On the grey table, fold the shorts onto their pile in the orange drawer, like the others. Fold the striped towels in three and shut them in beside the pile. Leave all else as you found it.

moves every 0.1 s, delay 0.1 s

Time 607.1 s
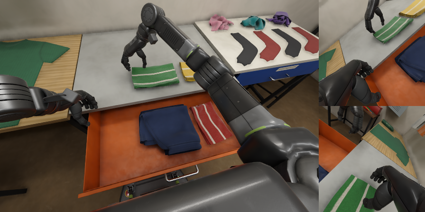C559 R475601368507600499402507483060t515509624i521584625m504585625r488585622l473587609e547570323 L440600300513598486504485401061t515491624i521415625m504415625r488415621l472413609e369537239 E486552

hold
hold
R499505499t500499500i500501500m500501500r500501500l500501500
R498511498t500498500i500502500
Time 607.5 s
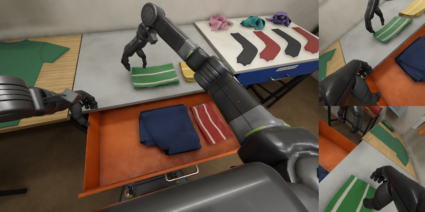C559 R475601368507600499402507483060t515509624i521584625m504585625r488585622l473587609e547570323 L440599300513598486504486401061t515491624i521415625m504415625r488415621l472413609e369537239 E486552

R498515498l500501500
R498515498i500501500
R499514499
R499515499
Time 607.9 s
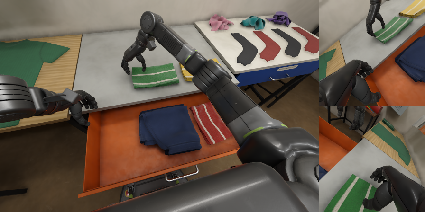C559 R473608367507600499402507483063t515508624i521586625m504586625r488586622l472588609e547573322 L440599300513598486505485401061t515491624i521415625m504415625r488415621l472413609e369537239 E486552

R500515499
R500514499
R501514499
R501514499
